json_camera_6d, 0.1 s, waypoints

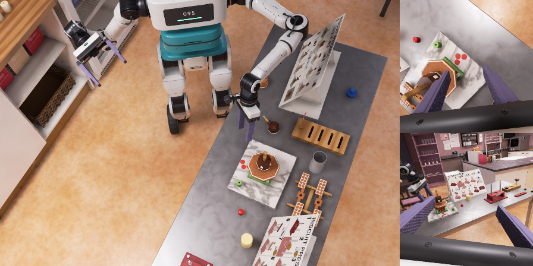R -356 -245 1664, 65 72 -25, -74 67 1, 128. L 186 -3 1724, 0 70 71, -34 -67 66, 68. Base. Camera 1725, -7 -46 -88
{"right": {"position": [-0.356, -0.245, 1.664], "rotation": [-0.173, -0.182, -0.968, -0.740, 0.673, 0.006], "gripper": 0.128}, "left": {"position": [0.186, -0.003, 1.724], "rotation": [-0.941, 0.240, -0.239, -0.339, -0.671, 0.660], "gripper": 0.068}, "base": [0.000, 0.000, 0.000]}

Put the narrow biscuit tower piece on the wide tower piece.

{"right": {"position": [-0.356, -0.244, 1.664], "rotation": [-0.173, -0.182, -0.968, -0.740, 0.673, 0.006], "gripper": 0.128}, "left": {"position": [0.149, -0.034, 1.753], "rotation": [-0.997, 0.004, 0.077, 0.049, -0.747, 0.664], "gripper": 0.068}, "base": [0.000, 0.000, 0.000]}
